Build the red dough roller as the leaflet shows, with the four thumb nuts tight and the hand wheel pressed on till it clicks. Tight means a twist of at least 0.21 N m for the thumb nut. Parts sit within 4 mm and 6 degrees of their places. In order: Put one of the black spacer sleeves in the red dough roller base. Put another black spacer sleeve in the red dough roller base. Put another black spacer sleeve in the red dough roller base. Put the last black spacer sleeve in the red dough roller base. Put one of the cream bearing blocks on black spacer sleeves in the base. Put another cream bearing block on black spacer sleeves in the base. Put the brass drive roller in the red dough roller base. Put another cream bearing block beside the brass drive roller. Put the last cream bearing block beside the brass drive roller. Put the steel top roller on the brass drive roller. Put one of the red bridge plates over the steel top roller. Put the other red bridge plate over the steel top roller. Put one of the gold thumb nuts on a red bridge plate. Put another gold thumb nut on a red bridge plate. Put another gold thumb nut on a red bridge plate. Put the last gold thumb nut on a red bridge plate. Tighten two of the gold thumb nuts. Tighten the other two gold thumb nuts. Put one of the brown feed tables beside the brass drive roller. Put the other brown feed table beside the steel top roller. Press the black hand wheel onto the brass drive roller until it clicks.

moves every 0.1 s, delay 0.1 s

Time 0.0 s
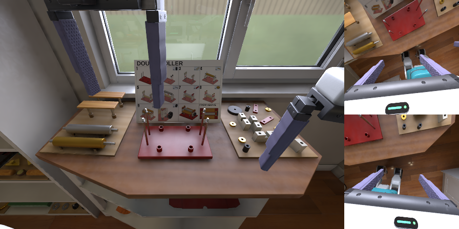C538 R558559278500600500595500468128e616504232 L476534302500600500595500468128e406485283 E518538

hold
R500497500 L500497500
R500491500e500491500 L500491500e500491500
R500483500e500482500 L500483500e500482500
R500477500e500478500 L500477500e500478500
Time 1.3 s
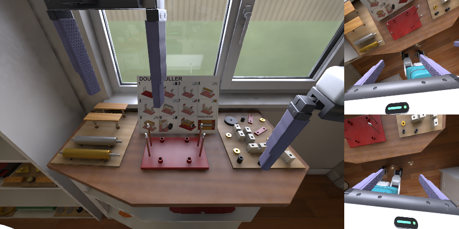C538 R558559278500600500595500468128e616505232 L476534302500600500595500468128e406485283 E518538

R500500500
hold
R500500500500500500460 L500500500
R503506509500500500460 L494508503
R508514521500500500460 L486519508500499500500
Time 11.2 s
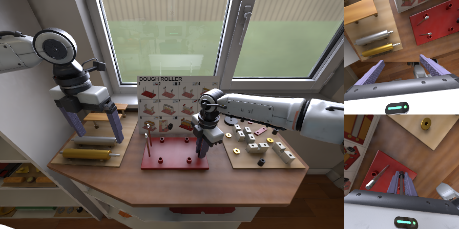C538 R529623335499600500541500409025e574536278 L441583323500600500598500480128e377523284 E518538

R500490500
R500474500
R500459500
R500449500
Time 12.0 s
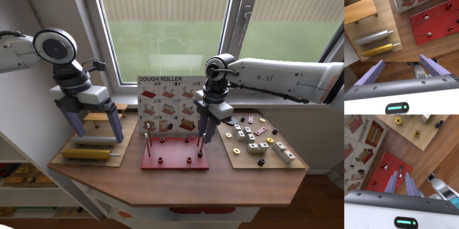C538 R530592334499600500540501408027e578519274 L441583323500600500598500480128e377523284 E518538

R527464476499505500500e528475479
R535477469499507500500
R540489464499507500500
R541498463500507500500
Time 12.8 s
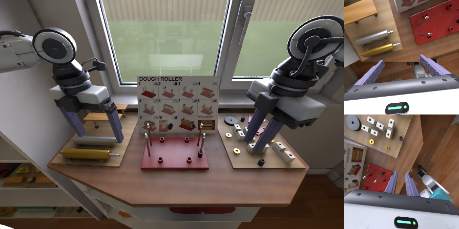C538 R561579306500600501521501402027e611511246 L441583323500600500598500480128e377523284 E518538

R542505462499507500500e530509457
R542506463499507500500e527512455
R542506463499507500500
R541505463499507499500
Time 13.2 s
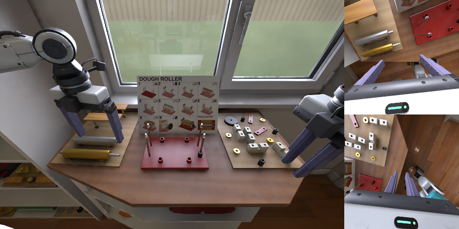C538 R579581290499600501510501400027e624516225 L441583323500600500598500480128e377523284 E518538

R541505464499507499500
R539505465499506500500
R534504470499504500500
R526503477498502499500
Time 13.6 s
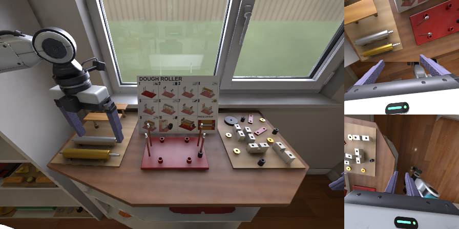C538 R596582274499600501500501400027e630526205 L441583323500600500598500480128e377523284 E518538

R516502486
R507502494499501499500
hold
hold
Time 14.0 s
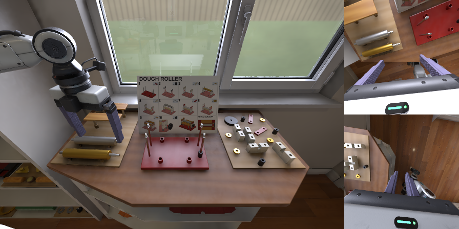C538 R602583269500600500499500400027e630529200 L441583323500600500598500480128e377523284 E518538

R500500500
B500500502
B500500508
B500500518
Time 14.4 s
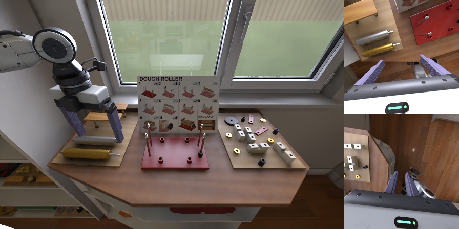C538 R602583269500600500499500400027e630529201 L441583323500600500598500480128e377523284 E518538

B500500527
R499500501 L499500500500499500500 B500500536
B500500544
L499500500 B500500552
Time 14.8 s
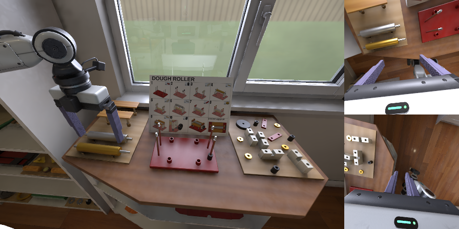C538 R602583269500600500499500400027e630529198 L440583323500600500598500481128e378523286 E518538

B500500559
B500500565
R500500501 B500500570
L500500499 B500500574
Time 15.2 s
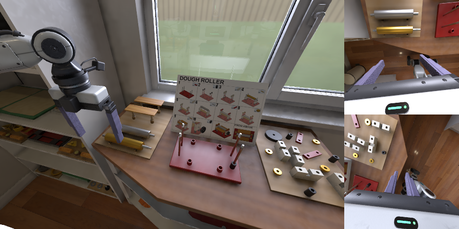C538 R602583269500600500499500400027e630529197 L440583323500600500598500481128e379523287 E518538

B500500577
L499500500 B500500579
B500500580
B500500580
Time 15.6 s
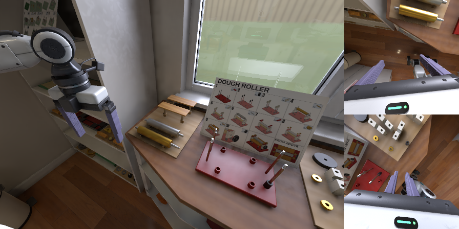C538 R602583269500600500499500400027e630528197 L440583323500600500598500481128e379524287 E518538

B500500578
B500500576
B500500573
B500500568
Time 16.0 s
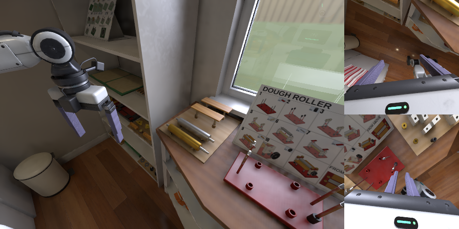C538 R602583269500600500499500400027e630528197 L440583323500600500598500481128e379524287 E518538

B500500562
L501500500 B500500556
B500500550
R500500499 B500500542
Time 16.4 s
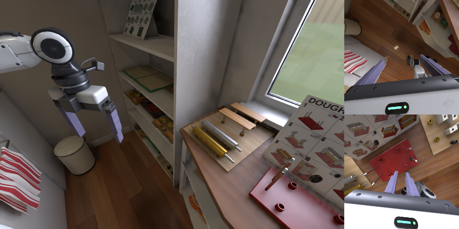C538 R602583269500600500499500400027e630528201 L440583323500600500598500481128e377524284 E518538

B500500533
B500500524
L501500500 B500500515
R501500499
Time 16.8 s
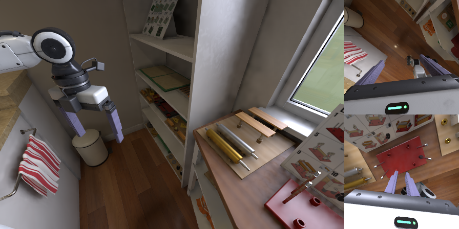C538 R602583269500600500499500400027e630528201 L440583323500600500598500481128e377524284 E518538

L501500500
hold
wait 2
E498500
E482503
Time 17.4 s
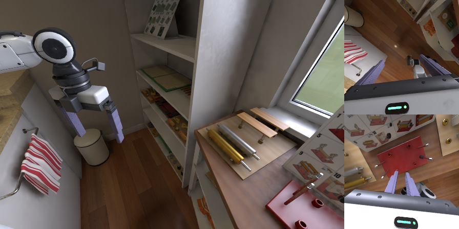C538 R602583269500600500499500400027e630529201 L441583323500600500598500481128e377523284 E518538

E454507
E419513
E391517
E375519
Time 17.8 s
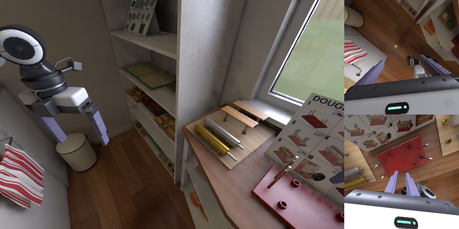C540 R590582291500600500521500402027e633528231 L421582308500600500600500503128e367523256 E505540

E375519
E392517
E423512
hold
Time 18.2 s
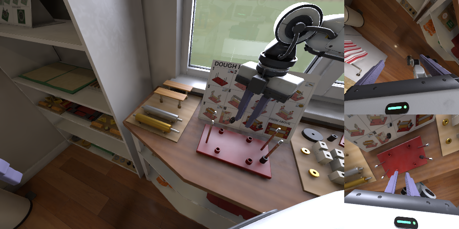C544 R547581329500600500566500425027e614526298 L391580260500600500585500552128e370521188 E476544

hold
hold
hold
hold
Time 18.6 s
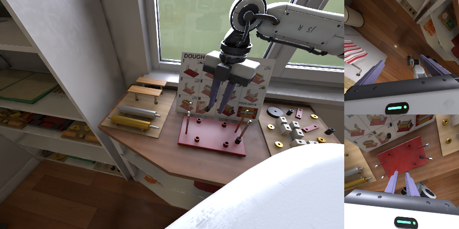C545 R536580333500600500573500432027e606526309 L389580249500600500580500560128e375520176 E470545

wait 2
R517502495500501500509
R534504490
R545506487499503501500
R550506486498505502500
